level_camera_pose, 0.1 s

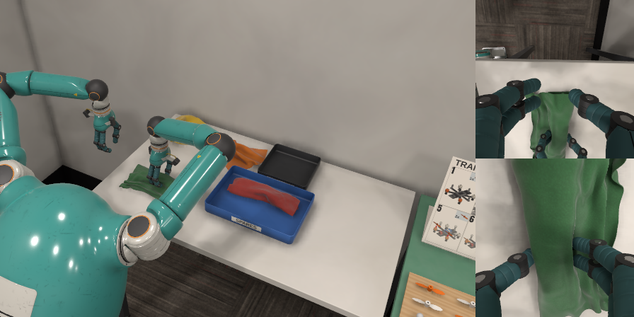R -223 1134 1242, 0 100 0, -50 0 -87, 38, tips 0 -27 145, 12 27 146, -12 28 146. L -409 1027 1301, 4 100 8, 45 -9 89, 32, tips 0 25 146, 12 -24 147, -12 -24 147. Base. Camera 1163, 3 64 77, 100 -5 0
R444783561500600500450500413038t500500500i500500500m500500500 L398757575504600508545491589032t500500500i500500500m500500500 B500500500

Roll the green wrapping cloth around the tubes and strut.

R444780561500600500450500414030t500505500i500496500m500496500 Li500501500m500500501
